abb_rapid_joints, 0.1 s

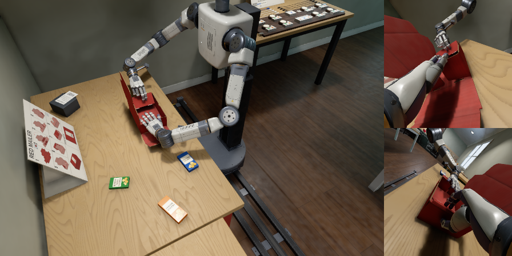R joints 35 43 -50 86 111 -58 -76, 501 -119 65, 2 39 -92, 4 92 39, 34, tips 15 24 123, 24 72 125, 6 73 124, -10 40 65, -21 39 59. L joints 32 33 -45 66 118 -65 -89, 517 117 8, -6 -52 -85, -12 85 -51, 30, tips 56 -104 74, 27 -143 97, 4 -154 102, -18 -145 97, -41 -128 78. Torso joints 750. Base. Camera 803 1122 1041, -32 -63 -71, -88 47 -1
T_ROB_R: MoveAbsJ [35.1,42.5,-50.0,86.4,110.5,-58.2,-76.4], vmax, fine, tool0;
T_ROB_R: g_MoveTo 33.8;
T_ROB_R: Set_thumb [15.3,23.6,123.3];
T_ROB_R: Set_index [23.7,72.0,125.3];
T_ROB_R: Set_middle [6.2,72.9,124.3];
T_ROB_R: Set_ring [-10.0,40.3,65.0];
T_ROB_R: Set_little [-21.3,39.2,58.8];
T_ROB_L: MoveAbsJ [31.9,33.0,-45.1,66.4,118.3,-65.2,-88.9], vmax, fine, tool0;
T_ROB_L: g_MoveTo 29.6;
T_ROB_L: Set_thumb [55.9,-103.7,74.4];
T_ROB_L: Set_index [26.7,-143.0,96.9];
T_ROB_L: Set_middle [4.5,-153.6,102.0];
T_ROB_L: Set_ring [-17.7,-145.0,97.4];
T_ROB_L: Set_little [-41.0,-128.1,78.0];
Set_torso [750.3];
Set_base [0.0,0.0,0.0];

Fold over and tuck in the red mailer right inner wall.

T_ROB_R: MoveAbsJ [35.6,42.2,-51.0,86.0,108.7,-58.0,-75.5], vmax, fine, tool0;
T_ROB_R: g_MoveTo 27.9;
T_ROB_R: Set_thumb [15.8,26.5,123.1];
T_ROB_R: Set_index [22.9,67.6,124.5];
T_ROB_R: Set_middle [6.3,70.4,124.2];
T_ROB_R: Set_ring [-10.0,40.4,63.0];
T_ROB_R: Set_little [-21.1,39.2,57.6];
T_ROB_L: MoveAbsJ [31.8,32.9,-45.5,66.1,117.6,-65.1,-89.0], vmax, fine, tool0;
T_ROB_L: g_MoveTo 33.4;
T_ROB_L: Set_thumb [60.4,-99.8,77.5];
T_ROB_L: Set_index [26.8,-143.1,96.8];
T_ROB_L: Set_middle [4.5,-153.1,102.2];
T_ROB_L: Set_ring [-17.6,-144.4,97.5];
T_ROB_L: Set_little [-41.3,-127.2,76.7];
Set_base [0.0,-0.2,0.0];
